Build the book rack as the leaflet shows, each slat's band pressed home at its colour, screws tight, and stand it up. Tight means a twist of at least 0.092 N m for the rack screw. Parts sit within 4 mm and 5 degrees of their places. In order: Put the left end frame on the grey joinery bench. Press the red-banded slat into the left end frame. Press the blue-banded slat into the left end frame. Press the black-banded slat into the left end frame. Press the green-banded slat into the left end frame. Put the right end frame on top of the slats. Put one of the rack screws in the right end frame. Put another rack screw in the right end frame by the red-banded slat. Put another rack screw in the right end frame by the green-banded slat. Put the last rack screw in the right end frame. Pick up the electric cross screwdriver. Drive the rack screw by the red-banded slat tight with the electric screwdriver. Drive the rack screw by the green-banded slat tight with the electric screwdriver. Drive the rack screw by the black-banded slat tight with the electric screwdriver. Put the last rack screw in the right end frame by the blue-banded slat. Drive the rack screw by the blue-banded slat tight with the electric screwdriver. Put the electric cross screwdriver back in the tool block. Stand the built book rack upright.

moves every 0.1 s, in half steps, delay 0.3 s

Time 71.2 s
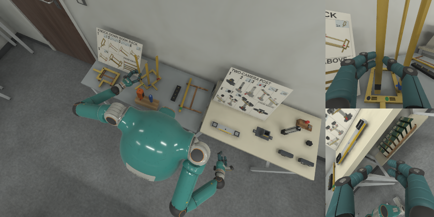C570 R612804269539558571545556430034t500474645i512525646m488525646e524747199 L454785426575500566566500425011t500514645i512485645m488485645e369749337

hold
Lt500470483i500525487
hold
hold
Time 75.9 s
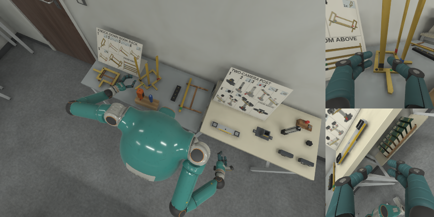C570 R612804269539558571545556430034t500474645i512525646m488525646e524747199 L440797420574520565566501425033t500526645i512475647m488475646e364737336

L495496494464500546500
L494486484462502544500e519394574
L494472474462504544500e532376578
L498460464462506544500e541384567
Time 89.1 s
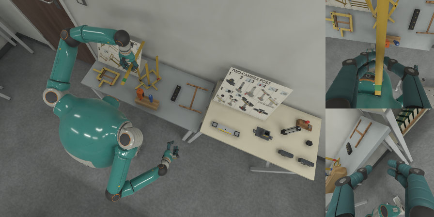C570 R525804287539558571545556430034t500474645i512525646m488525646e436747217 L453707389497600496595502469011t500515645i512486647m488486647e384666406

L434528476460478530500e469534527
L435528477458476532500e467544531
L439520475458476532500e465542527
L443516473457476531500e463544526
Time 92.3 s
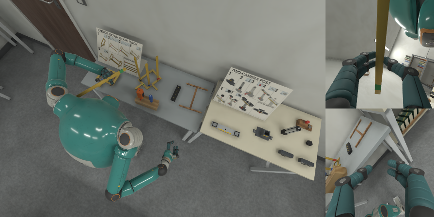C570 R525804287539558571545556430034t500474645i512525646m488525646e436747217 L421720379542429443541571442011t500515645i512486647m488486647e333722418

L549544548453478526500e505538489
L552550548456476525500e512538489
L553558546455476527500e513544487
L550566544453478526500e513548485
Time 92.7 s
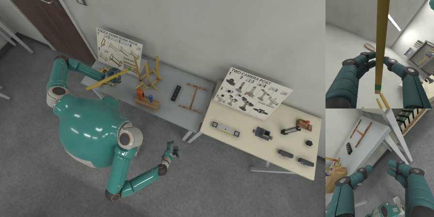C570 R525804287539558571545556430034t500474645i512525646m488525646e436747217 L432729391563425479541555427011t500515645i512486647m488486647e332733416

L543566537455478527500e511546484
L539564532455478527500e510542482
L535568527455478527500e515542481
L535572527453478526500e521540480
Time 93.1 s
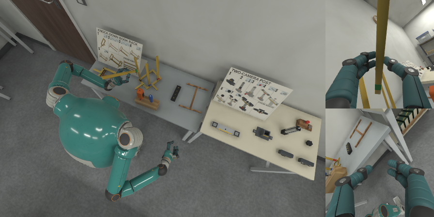C570 R525804287539558571545556430034t500474645i512525646m488525646e436747217 L443743403577438516546535418011t500515645i512486646m488486646e335743413

L535576527453478526500e529538483
L535578527455478527500e533534487
L532572524457480527500e534528489
L525558520463482523500e533518491
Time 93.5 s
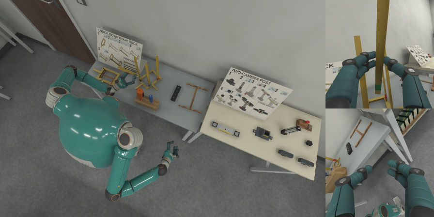C570 R525804287539558571545556430034t500474645i512525646m488525646e436747217 L451759410581464547554516418011t500515645i512486647m488486646e339752409

L520552514473488515500e526514491
L513548509484492509500e518514491
L507548507
L502544504
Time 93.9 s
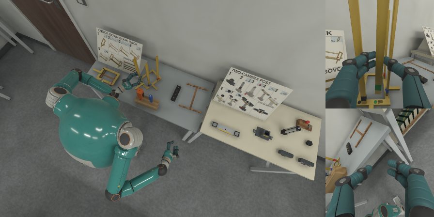C570 R525804287539558571545556430034t500474645i512525646m488525646e436747217 L458775415576495564564502424011t500515645i512486647m488486646e346759407

L500526500
hold
L500500500
hold
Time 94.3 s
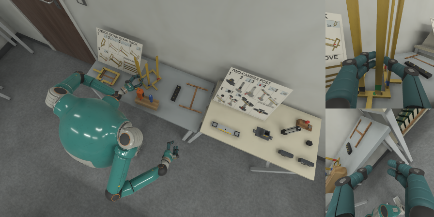C570 R525804287539558571545556430034t500474645i512525646m488525646e436747217 L459785416575500566566500425011t500515645i512486647m488486646e349762404

hold
hold
L514508505499496502500
L525516505499492502500
L519510504
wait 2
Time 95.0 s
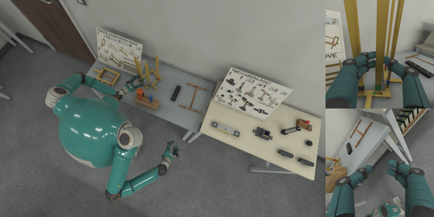C570 R525804287539558571545556430034t500474645i512525646m488525646e436747217 L461787417574501568568500426011t500515645i512486647m488486646e350763403

L498500499
hold
hold
L500508500
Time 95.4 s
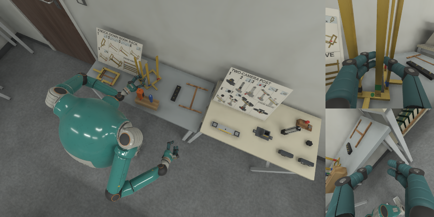C570 R525804287539558571545556430034t500474645i512525646m488525646e436747217 L462788417573501569569500427011t500515645i512486647m488486646e353765402

L501516498
L499512497
hold
L500500500
hold
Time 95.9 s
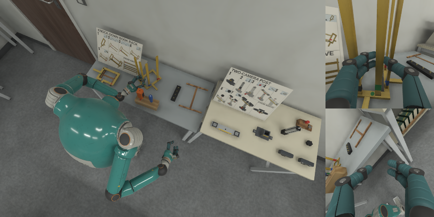C570 R525804287539558571545556430034t500474645i512525646m488525646e436747217 L462789417573501569569500427011t500515645i512486647m488486646e353766401

L500502500
L500508500
L500516500
L500520500
L498526499
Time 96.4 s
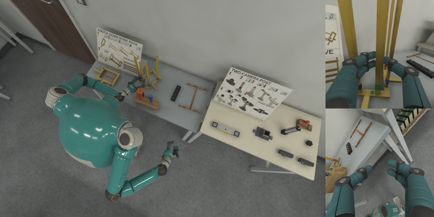C570 R525804287539558571545556430034t500474645i512525646m488525646e436747217 L462790417573501569569500427011t500515645i512486647m488486646e353766401

L498526499
Lt500468481i500526487m500526487
hold
L495522497
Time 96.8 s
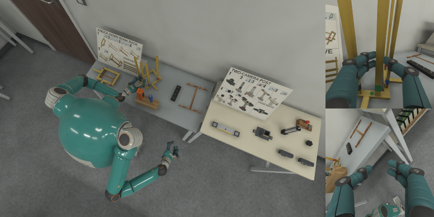C570 R525804287539558571545556430034t500474645i512525646m488525646e436747217 L463791417572499569569500428011t500515645i512486647m488486646e354767400

hold
hold
hold
L496520499
hold
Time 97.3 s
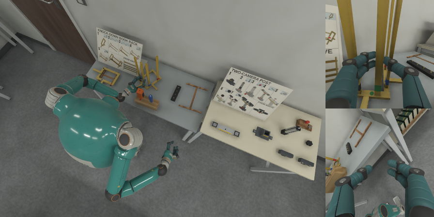C570 R525804287539558571545556430034t500474645i512525646m488525646e436747217 L463791417572499569569500428011t500514645i512486647m488486646e354767400

hold
L498500499499500502500
L497500498
L497494501497500501500
L498486499
L500486500
hold
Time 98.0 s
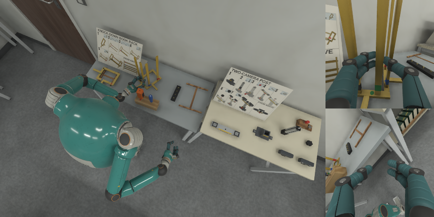C570 R525804287539558571545556430034t500474645i512525646m488525646e436747217 L462791417572500569569501428011t500514645i512486647m488486646e353767400

hold
hold
hold
L501506498502498501500
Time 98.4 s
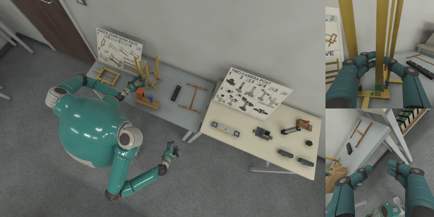C570 R525804287539558571545556430034t500474645i512525646m488525646e436747217 L462788417572500569569500428011t500514645i512486647m488486646e353766401

L501510498
L500508500
hold
hold
L500502500
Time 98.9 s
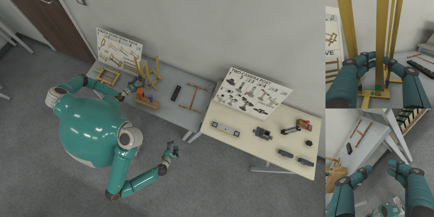C570 R525804287539558571545556430034t500474645i512525646m488525646e436747217 L462790417572500570570501428011t500514645i512486647m488486646e353767400

L500510500
L500518500
L501520498
L500522500
L498524499
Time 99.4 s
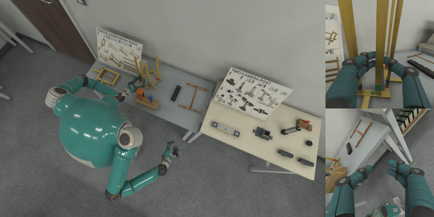C570 R525804287539558571545556430034t500474645i512525646m488525646e436747217 L462791417572500570570501428011t500515645i512486647m488486646e353767400

L497524498
L497524501
L497524501
hold
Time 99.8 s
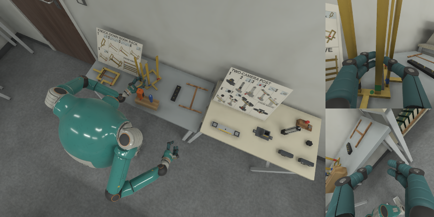C570 R525804287539558571545556430034t500474645i512525646m488525646e436747217 L463792417572498570570501428011t500514644i512486647m488486646e354768398

L497524501
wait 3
L499510502499500502500t500483492i500514494m500514494
L497516501498500503500t500501500i500501500m500501500
Lt500501500i500499500m500499500
Lt500502500i500498500m500498500
Lt500502500i500496500m500496500
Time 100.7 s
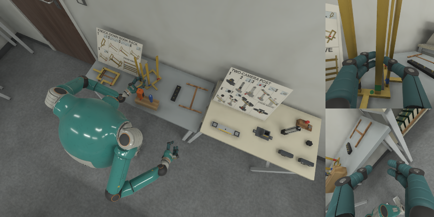C570 R525804287539558571545556430034t500474645i512525646m488525646e436747217 L463792417572498570570501428012t500515645i512486647m488486647e354769398

Lt500507500i500491500m500491500
L500500500t500509500m500493500
Lt500505500i500495499
L500500500
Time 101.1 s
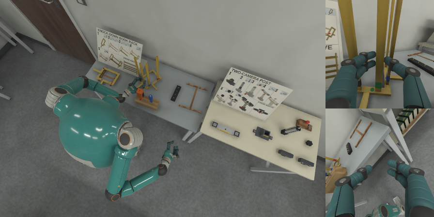C570 R525804287539558571545556430034t500474645i512525646m488525646e436747217 L462794417572500570570501428018t500518645i512483647m488483647e354769398

Lt500501501i500499500m500498500
L493500495t500501500
L490502490i500499500
L488502489
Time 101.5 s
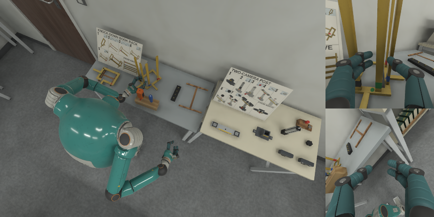C570 R525804287539558571545556430034t500474645i512525646m488525646e436747217 L462794417572500570570501428032t500525645i512476646m488476647e354769398

L487502487
L482502483
L474502477
L462498474499500502500e470498498
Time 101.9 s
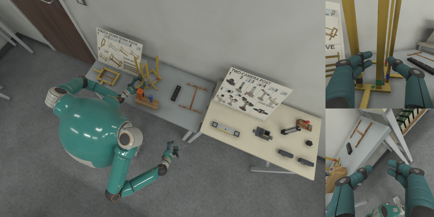C570 R525804287539558571545556430034t500474645i512525646m488525646e436747217 L460794415572500570570501428034t500526645i512475646m488475647e352769397

L453496477498504503500e458488505
L457494495494514508500e446464526
L464492514489524512500
L466488528487530515500
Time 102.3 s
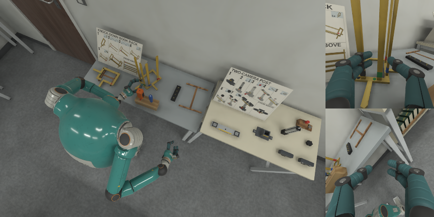C570 R525804287539558571545556430034t500474645i512525646m488525646e436747217 L453794410572501569569501428034t500526645i512475646m488475647e347770397

L467486533489532516500
L466484535489532516500
L463484533488532518500
L457484531489530519500
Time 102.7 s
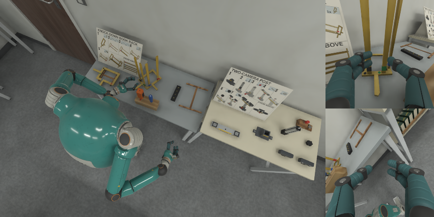C570 R525804287539558571545556430034t500474645i512525646m488525646e436747217 L445792413583513554554501416034t500526645i512475646m488475647e334758404

L454484529491530520500
L451482525491532520500
L449482521492532522500
L447486517494530523500
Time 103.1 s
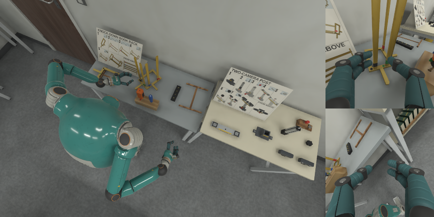C570 R525804287539558571545556430034t500474645i512525646m488525646e436747217 L437789420590529532534500406034t500526645i512475646m488475647e321736410

L445486516497528525500
L443486512499528526500
L447486510500528524500
L451490505501526527500
